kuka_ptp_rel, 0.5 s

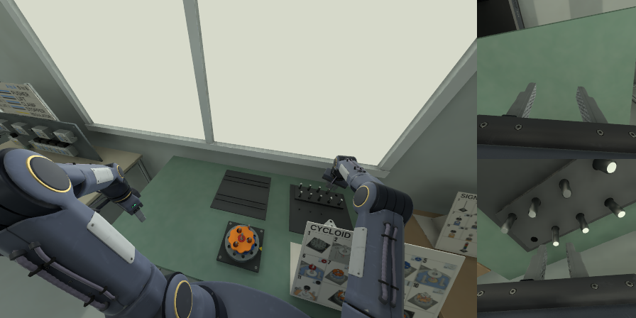R joints 3 66 -12 43 -16 53 24, 719 -321 88, 27 -13 -96, 43 90 0, 28. L joints 23 7 -27 108 -12 51 -58, 278 500 182, 0 0 -100, 26 97 0, 60. Torso joints 589. Base. Camera 55 22 762, 73 19 -65, 25 -97 0

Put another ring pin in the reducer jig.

R: PTP_REL {A1 0.64, A2 1.78, A3 -0.19, A4 0.24, A5 0.02, A6 -2.33, A7 0.52}
